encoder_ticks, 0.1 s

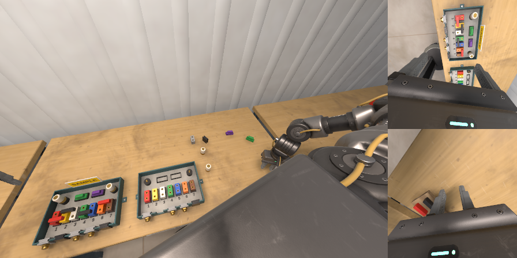R joints 70 91 -121 117 -43 -20 -29, 219 -534 76, 0 1 -100, 68 73 0, 32. L joints 132 52 -127 124 -74 19 -147, 430 370 373, 0 0 -100, 84 -54 0, 110. Torso joints 914. Base. Head -28 49. Camera 119 -37 757, 58 -31 -75, -48 -88 0
2847,3078,677,3383,1558,1818,1712,32,3550,2641,598,3454,1202,2264,377,110,914,0,0,2048,1724,2603

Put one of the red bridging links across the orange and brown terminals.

2835,3138,684,3300,1590,1897,1509,32,3551,2640,598,3453,1201,2265,376,110,913,0,0,2048,1724,2603
